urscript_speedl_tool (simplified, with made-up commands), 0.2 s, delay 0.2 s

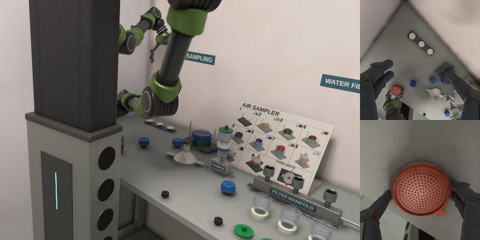R -273 555 1258, 0 100 0, 100 0 8, 102, tips 0 -59 148, 12 60 149, -12 61 148. L -77 196 1667, 0 100 -1, 100 0 -5, 96, tips 0 57 145, 12 -56 147, -12 -56 147. Base. Camera 582, 3 30 95, 100 -9 0

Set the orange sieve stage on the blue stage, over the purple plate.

right: speedl(in_tool([0.002, 0.003, 0.002, -0.01, -0.02, 0.00]), a=5)
right: rq_move(27)
right: set_thumb([0.000, -0.075, -0.017])
right: set_index([0.000, 0.047, -0.014])
right: set_middle([0.000, 0.045, -0.014])
left: speedl(in_tool([0.000, 0.000, 0.000, 0.00, 0.00, 0.00]), a=5)
left: rq_move(59)
left: set_thumb([0.000, 0.000, 0.000])
left: set_index([0.000, 0.000, 0.000])
left: set_middle([0.000, 0.000, 0.000])
set_base([0.000, 0.000, 0.00])
